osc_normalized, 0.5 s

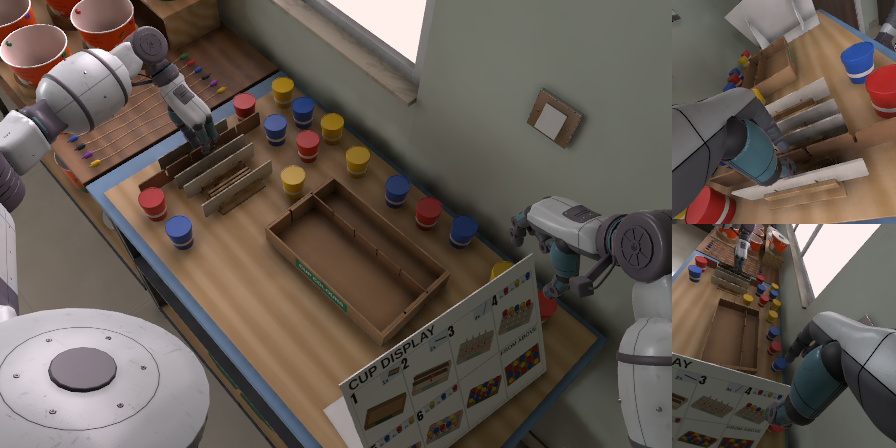R 654 -359 389, 0 0 -100, 64 77 0, 48, tips 22 11 153, 22 104 155, 8 55 93. L 791 429 68, -1 -10 -99, 11 99 -10, 3, tips 21 -41 153, 24 -75 155, 9 -54 92. Camera 112 -285 1169, 49 24 -84, 48 -88 2

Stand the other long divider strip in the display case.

[0.000, 0.000, 0.000, 0.000, 0.000, 0.000, 0.19, 0.000, 0.000, 0.000, 0.000, 0.000, 0.000, 0.000, 0.000, 0.000, 0.000, 0.000, -0.032, 0.000, 0.000, 0.000, 0.96, 0.000, 0.000, 0.000, 0.000, 0.000, 0.000, 0.000, 0.000, 0.000]
